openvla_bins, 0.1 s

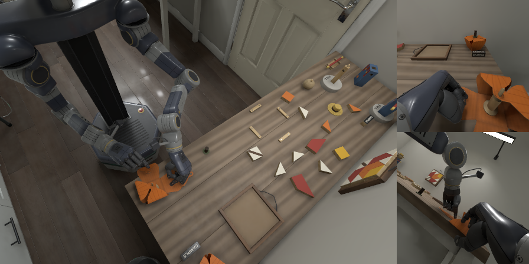R -215 132 809, 63 67 39, 58 -8 -81, 21, tips 15 21 124, 15 72 126, 6 44 74, -10 40 66, -21 39 59. L -100 196 784, -40 79 47, -81 -54 22, 0, tips 21 -44 80, 17 -46 124, 6 -43 75, -10 -40 66, -22 -38 60. Base. Camera 802, 8 -47 -88

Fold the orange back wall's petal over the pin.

130 128 122 128 129 131 56 128 128 128 128 128 128 128 128 128 128 128 128 128 128 128 128 128 128 128 128 128 0 128 128 128 128 128 128 128 128 128 128 128 128 128 128 128 128 128 128
